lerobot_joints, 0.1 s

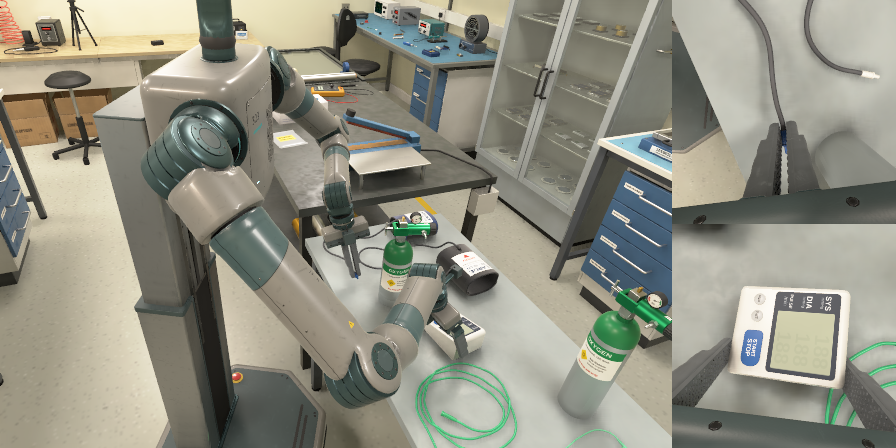R joints 46 22 -82 94 -147 64 -139, 591 0 32, 35 24 -91, 57 -82 0, 120. L joints 27 50 -83 135 18 -82 16, 334 197 49, 25 -7 -96, 90 38 21, 7. Torso joints 888. Base. Camera 358 -835 918, -7 82 -56, 99 11 4
{"right_j1.pos": 46.3, "right_j2.pos": 22.0, "right_j3.pos": -81.8, "right_j4.pos": 94.4, "right_j5.pos": -147.4, "right_j6.pos": 64.3, "right_j7.pos": -138.6, "right_grip.pos": 94, "left_j1.pos": 26.7, "left_j2.pos": 49.9, "left_j3.pos": -82.6, "left_j4.pos": 135.1, "left_j5.pos": 17.9, "left_j6.pos": -82.3, "left_j7.pos": 16.2, "left_grip.pos": 6, "t1.pos": 888.3, "forward.pos": 0.0, "left.pos": 0.0, "turn_left.pos": 0.0}

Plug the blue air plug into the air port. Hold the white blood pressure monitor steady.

{"right_j1.pos": 46.4, "right_j2.pos": 22.0, "right_j3.pos": -81.9, "right_j4.pos": 94.3, "right_j5.pos": -147.3, "right_j6.pos": 64.3, "right_j7.pos": -138.7, "right_grip.pos": 86, "left_j1.pos": 28.7, "left_j2.pos": 55.9, "left_j3.pos": -84.3, "left_j4.pos": 136.7, "left_j5.pos": 14.1, "left_j6.pos": -74.4, "left_j7.pos": 7.3, "left_grip.pos": 0, "t1.pos": 888.3, "forward.pos": 0.1, "left.pos": 0.0, "turn_left.pos": 0.0}
